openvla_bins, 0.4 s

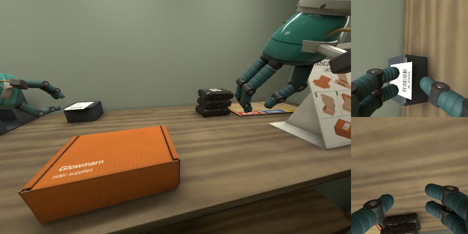R 181 -31 254, -2 68 73, -100 2 -6, 37, tips 0 -27 145, 12 26 147, -12 27 147. L -417 -53 408, 22 12 97, 9 99 -14, 25, tips 0 21 146, 12 -20 147, -12 -21 146. Base. Head -2 23. Camera 1056, 0 -92 -38

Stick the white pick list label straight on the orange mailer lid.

128 128 128 128 128 128 75 128 128 128 128 128 128 128 128 128 121 141 165 180 126 138 12 128 120 125 128 134 126 128 133 126 128 128 128 128 128
